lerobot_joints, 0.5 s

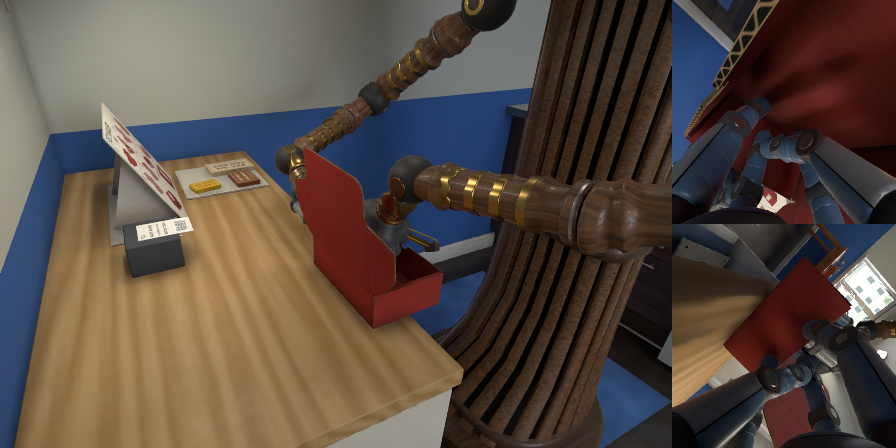R joints 79 53 -109 97 127 -62 -94, 555 -150 925, -3 96 -29, 0 29 96, 0, tips 0 28 160, 36 7 187, -1 36 190, -29 5 188. L joints 41 68 -111 114 67 -49 -12, 541 -62 889, 2 -54 -84, -2 84 -54, 0, tips 0 -22 160, 32 -5 189, 0 -35 191, -32 -4 190. Torso joints 417. Base. Camera 950 608 1382, -41 -79 -46, -89 46 1
{"right_j1.pos": 79.3, "right_j2.pos": 53.2, "right_j3.pos": -109.3, "right_j4.pos": 96.8, "right_j5.pos": 126.8, "right_j6.pos": -61.6, "right_j7.pos": -93.6, "right_grip.pos": 0, "right_thumb_x.pos": 0.0, "right_thumb_y.pos": 27.6, "right_thumb_z.pos": 159.8, "right_index_x.pos": 35.8, "right_index_y.pos": 6.7, "right_index_z.pos": 187.1, "right_middle_x.pos": -1.1, "right_middle_y.pos": 36.4, "right_middle_z.pos": 190.4, "right_ring_x.pos": -28.9, "right_ring_y.pos": 4.7, "right_ring_z.pos": 188.3, "left_j1.pos": 41.3, "left_j2.pos": 67.9, "left_j3.pos": -111.2, "left_j4.pos": 114.0, "left_j5.pos": 66.8, "left_j6.pos": -48.8, "left_j7.pos": -12.1, "left_grip.pos": 0, "left_thumb_x.pos": 0.0, "left_thumb_y.pos": -22.2, "left_thumb_z.pos": 160.2, "left_index_x.pos": 31.6, "left_index_y.pos": -4.8, "left_index_z.pos": 189.4, "left_middle_x.pos": -0.4, "left_middle_y.pos": -35.1, "left_middle_z.pos": 190.8, "left_ring_x.pos": -31.7, "left_ring_y.pos": -4.4, "left_ring_z.pos": 189.7, "t1.pos": 417.0, "forward.pos": 0.0, "left.pos": 0.0, "turn_left.pos": 0.0}

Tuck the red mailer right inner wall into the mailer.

{"right_j1.pos": 76.8, "right_j2.pos": 62.0, "right_j3.pos": -109.7, "right_j4.pos": 106.7, "right_j5.pos": 121.4, "right_j6.pos": -53.7, "right_j7.pos": -81.7, "right_grip.pos": 0, "right_thumb_x.pos": 0.0, "right_thumb_y.pos": 28.6, "right_thumb_z.pos": 158.7, "right_index_x.pos": 32.5, "right_index_y.pos": 5.8, "right_index_z.pos": 188.9, "right_middle_x.pos": -1.1, "right_middle_y.pos": 33.1, "right_middle_z.pos": 189.8, "right_ring_x.pos": -31.4, "right_ring_y.pos": 3.9, "right_ring_z.pos": 189.2, "left_j1.pos": 41.6, "left_j2.pos": 68.2, "left_j3.pos": -111.4, "left_j4.pos": 114.1, "left_j5.pos": 67.0, "left_j6.pos": -48.6, "left_j7.pos": -12.3, "left_grip.pos": 0, "left_thumb_x.pos": 0.0, "left_thumb_y.pos": -25.9, "left_thumb_z.pos": 158.9, "left_index_x.pos": 32.3, "left_index_y.pos": -5.2, "left_index_z.pos": 189.3, "left_middle_x.pos": -1.1, "left_middle_y.pos": -38.9, "left_middle_z.pos": 191.3, "left_ring_x.pos": -31.8, "left_ring_y.pos": -3.2, "left_ring_z.pos": 189.7, "t1.pos": 416.2, "forward.pos": 0.1, "left.pos": 0.1, "turn_left.pos": 0.0}
